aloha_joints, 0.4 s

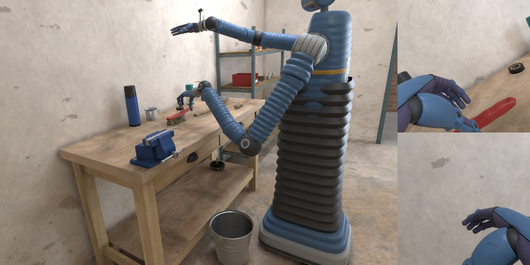R joints 99 22 -80 97 -154 61 -32, 844 165 1454, 54 80 -26, 84 -53 11, 116, tips 15 -27 139, 23 111 142, 6 111 142, -11 111 137. L joints 21 25 -17 115 13 -64 37, 764 220 973, 44 -22 -87, -90 -10 -42, 58, tips 15 -5 144, 23 -78 142, 6 -78 142, -10 -79 137. Torso joints 462. Camera -222 1550 1340, 53 -78 -32, -84 -54 -6
[0.363, 0.441, -0.292, 2.015, 0.223, -1.123, 0.644, 0.50, 0.015, -0.005, 0.144, 0.023, -0.078, 0.142, 0.006, -0.078, 0.142, -0.010, -0.079, 0.137, 1.728, 0.380, -1.401, 1.697, -2.691, 1.070, -0.564, 1.00, 0.015, -0.027, 0.139, 0.023, 0.111, 0.142, 0.006, 0.111, 0.142, -0.011, 0.111, 0.137, 0.462]

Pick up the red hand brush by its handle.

[0.352, 0.414, -0.304, 1.955, 0.195, -1.057, 0.644, 0.40, 0.015, -0.009, 0.144, 0.023, -0.071, 0.142, 0.006, -0.071, 0.142, -0.010, -0.073, 0.137, 1.728, 0.379, -1.401, 1.697, -2.691, 1.071, -0.564, 1.00, 0.015, -0.027, 0.139, 0.023, 0.111, 0.142, 0.006, 0.111, 0.142, -0.011, 0.111, 0.137, 0.462]
